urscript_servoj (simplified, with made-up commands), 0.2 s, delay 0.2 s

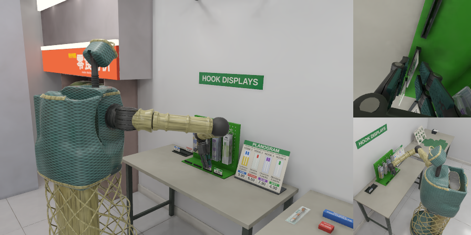R joints 84 63 74 104 71 87 -28, 667 -468 53, -9 -33 -94, 96 -29 1, 24. Torso joints 694. Base. Camera -1027 -1177 798, 85 49 -21, 50 -86 2
servoj([1.4595, 1.1000, 1.2913, 1.8129, 1.2419, 1.5191, -0.4918])
rq_move(200)
set_torso([0.694])
set_base([0.000, 0.000, 0.0000])

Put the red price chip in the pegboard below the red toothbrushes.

servoj([1.5123, 1.1305, 1.2965, 1.8762, 1.2692, 1.5720, -0.4801])
set_base([0.000, 0.000, 0.0001])
